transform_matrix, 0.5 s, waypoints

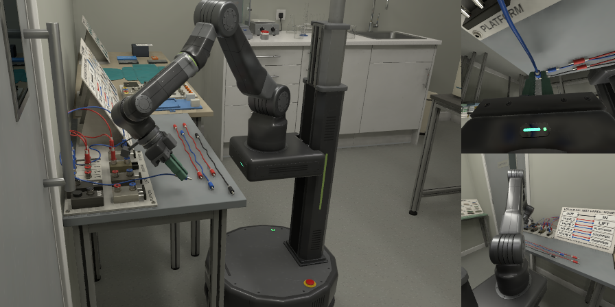R 445 356 59, -61 18 -77, -30 -96 1, 11. Base. Camera 650 1490 590, -27 -89 -38, -96 28 4
matrix: 0.736 -0.296 -0.608 0.445 -0.236 -0.955 0.180 0.356 -0.634 0.011 -0.773 0.059; gripper: 0.011
base: 0.000 0.000 0.000

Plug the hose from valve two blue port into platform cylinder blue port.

matrix: 0.834 -0.543 -0.099 0.469 -0.540 -0.839 0.058 0.369 -0.115 0.005 -0.993 0.129; gripper: 0.000
